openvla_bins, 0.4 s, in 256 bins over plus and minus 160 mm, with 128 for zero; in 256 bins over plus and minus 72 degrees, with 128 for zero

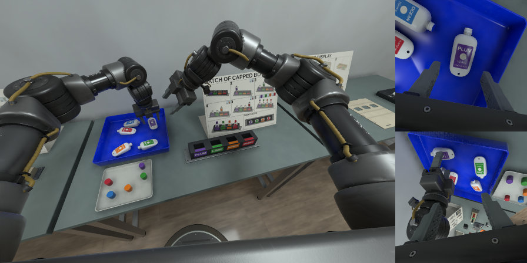R -113 -109 518, -65 42 63, 37 90 -22, 64. L -249 -64 703, -10 47 87, 91 -31 27, 66. Base. Camera 548, 0 -67 -74

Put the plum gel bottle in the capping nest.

121 132 141 116 137 138 148 128 128 128 128 128 128 153 128 128 128
